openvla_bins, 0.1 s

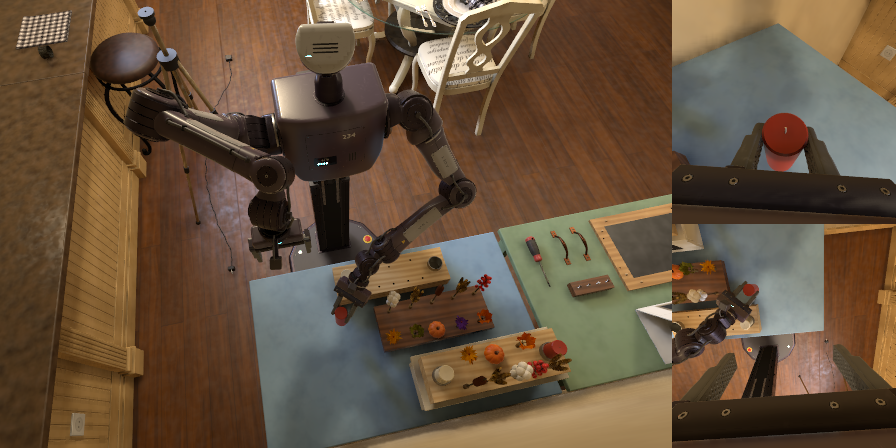R -128 70 991, 3 45 89, -98 19 -7, 110. L 17 305 1351, -40 87 29, -84 -47 27, 43. Base. Camera 1486, -3 -46 -89

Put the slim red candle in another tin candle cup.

128 128 128 128 128 128 255 142 114 130 128 128 128 85 128 128 128
